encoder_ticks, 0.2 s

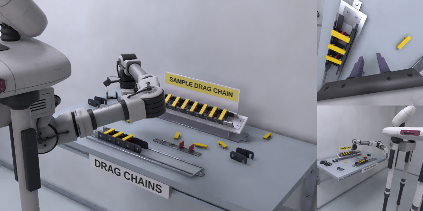R joints 29 100 -85 97 -79 94 -75, 729 181 935, -1 0 -100, 60 80 0, 38. Torso joints 582. Base. Camera -379 -1183 1674, 64 68 -37, 74 -67 4
2377,3190,1080,3148,1151,3115,1199,38,582,0,0,2048

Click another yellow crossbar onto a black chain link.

2288,3199,1049,3033,1149,3100,1413,38,582,0,0,2048
